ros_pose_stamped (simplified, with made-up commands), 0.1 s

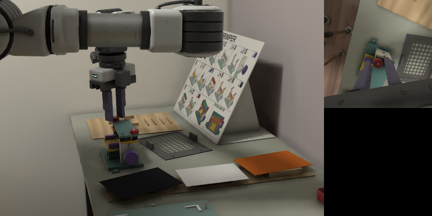R 453 323 822, 0 0 -100, 76 66 0, 28. Base. Camera 429 -958 1191, 10 96 -27, 99 -12 -3
pose: {position: {x: 0.4528, y: 0.3227, z: 0.8218}, orientation: {x: -0.415, y: -0.910, z: 0.000, w: 0.002}}
gripper: {position: 0.0279}
base: {forward: 0.0000, left: 0.0000, turn_left: 0.000}

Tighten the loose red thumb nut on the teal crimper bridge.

pose: {position: {x: 0.4530, y: 0.3230, z: 0.8219}, orientation: {x: -0.152, y: -0.988, z: -0.002, w: 0.002}}
base: {forward: 0.0001, left: 0.0000, turn_left: 0.000}
